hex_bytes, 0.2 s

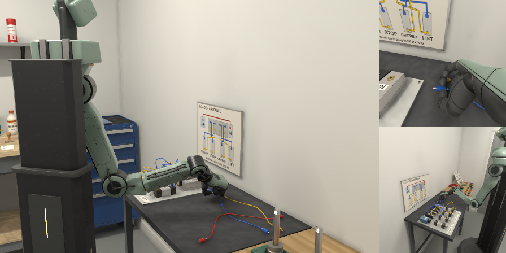R 103 638 1623, -15 87 46, 94 -3 35, 0, tips 20 41 129, 31 65 129, 8 53 81, -13 49 73. Base. Camera 651, 0 19 98, 100 0 0

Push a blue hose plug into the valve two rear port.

8E580D6017258047A3FFA80A7D681D7F08278168008007F18008037EC800800800
